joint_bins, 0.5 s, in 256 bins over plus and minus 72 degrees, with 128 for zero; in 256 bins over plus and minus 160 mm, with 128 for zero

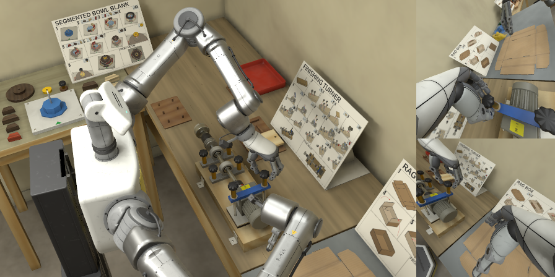R joints 52 90 -42 118 -80 64 -159, 477 -265 248, -22 12 -97, 89 43 -15, 104, tips 9 -10 133, 25 112 135, 6 113 135, -11 113 131. L joints 112 52 -102 117 -106 42 -118, 519 16 212, 1 1 -100, -79 61 0, 35, tips 14 -25 134, 26 -77 135, 7 -76 136, -11 -44 71. Torso joints 709. Base. Camera 127 -1173 1492, 14 73 -66, 96 -26 -9

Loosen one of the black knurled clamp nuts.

128 128 128 128 128 128 128 255 128 128 128 128 128 128 128 128 128 128 128 128 128 127 129 129 126 132 137 58 128 128 128 128 134 128 128 131 127 128 128 128 128 128 128 128
